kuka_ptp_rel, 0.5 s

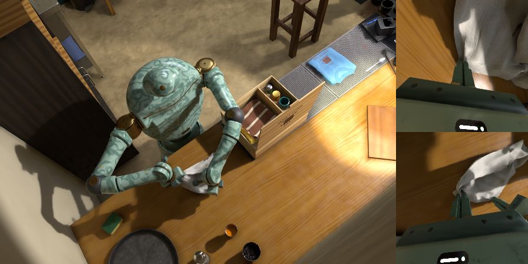R joints 118 62 -103 131 -108 87 -128, 414 -203 96, 3 22 -98, 16 96 22, 2. L joints 108 -9 -111 63 -102 87 -92, 538 -82 14, 1 0 -100, -70 72 -1, 2. Torso joints 218. Base. Camera 1007 -249 1650, -43 16 -89, 60 79 -15

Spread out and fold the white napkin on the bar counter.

R: PTP_REL {A1 3.19, A2 -0.77, A3 1.90, A4 -2.80, A5 2.14, A6 3.15, A7 -4.37}
R: GRIP(0.0)
L: PTP_REL {A1 6.03, A2 3.56, A3 2.59, A4 5.41, A5 1.36, A6 3.18, A7 5.37}
L: GRIP(0.0)
